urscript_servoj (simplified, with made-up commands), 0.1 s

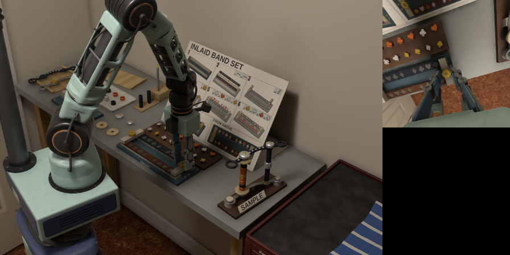R joints 32 24 39 134 -30 30 -160, 370 16 61, 1 0 -100, 18 -98 0, 33. Torso joints 395. Base. Camera -340 -1125 1093, 45 69 -56, 84 -54 0
servoj([0.5632, 0.4140, 0.6743, 2.3430, -0.5231, 0.5184, -2.7916])
rq_move(194)
set_torso([0.395])
set_base([0.000, 0.000, 0.0000])

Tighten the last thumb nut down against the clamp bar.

sync()
